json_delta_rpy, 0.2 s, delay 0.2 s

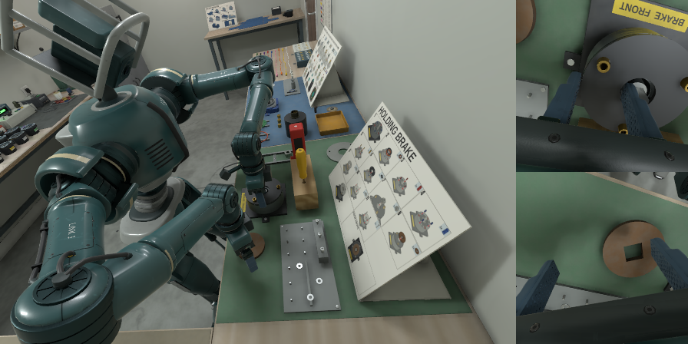R 316 -184 63, -1 2 -100, -59 81 2, 104. L 343 3 63, 1 1 -100, -12 99 1, 47. Base. Camera 525 -527 637, -24 73 -64, 97 14 -20

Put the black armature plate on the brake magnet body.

{"left": {"position": {"x": -0.5, "y": 0.2, "z": 7.4}, "grip": 0.54}}
